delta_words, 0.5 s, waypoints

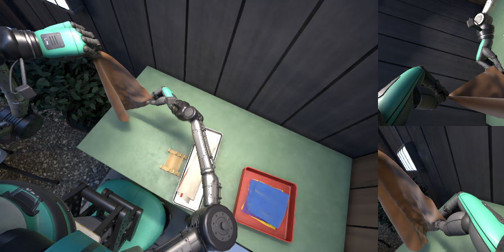R -131 593 396, -85 52 5, 1 -9 100, 0, tips 14 40 125, 20 51 126, 3 48 126, -12 47 122, -27 49 110. L -259 380 416, 21 74 63, -93 35 -10, 0, tips 12 -43 124, 23 -47 125, 4 -51 126, -13 -47 122, -28 -48 109. Base. Camera 1560, 5 90 43, 100 -5 0

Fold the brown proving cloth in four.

R right 27 up 22 near 12 tipaway 5 tipright 14t504524490i499486494m501493497r500500500l500500500 L left 11 down 19 away 16 tipaway 6 cw 6 tipleft 4 open 1t505479491i497511495m501509495l500500500 B500500500
